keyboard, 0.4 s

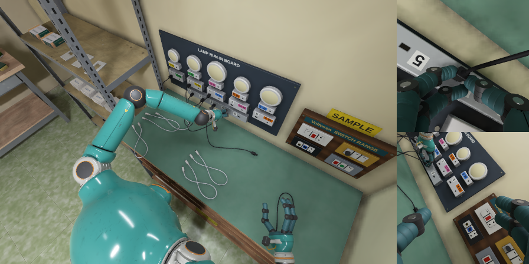R 222 765 178, 1 -7 100, 52 -85 -7, 79, tips 0 -48 146, 12 47 147, -12 48 147. L 69 875 703, 46 64 61, -88 40 24, 0, tips 0 10 144, 12 -14 147, -12 0 142. Base. Camera 1024, -6 83 55, 100 7 0

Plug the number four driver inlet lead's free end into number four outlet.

L> d5 w8 x1
